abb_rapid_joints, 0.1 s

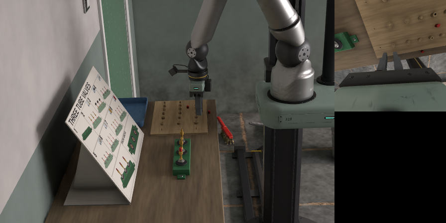R joints 58 23 -32 141 32 23 -22, 53 -319 67, 0 0 -100, -99 12 0, 16. Torso joints 521. Base. Camera 1824 -294 893, -90 -7 -42, -5 100 -6
MoveAbsJ [58.3,22.7,-32.3,140.8,32.2,23.1,-21.9], vmax, fine, tool0;
g_MoveTo 16.0;
Set_torso [520.8];
Set_base [0.0,0.0,0.0];

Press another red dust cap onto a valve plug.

MoveAbsJ [70.4,22.7,-29.0,143.4,34.1,19.8,-34.2], vmax, fine, tool0;
Set_base [0.1,0.0,0.0];
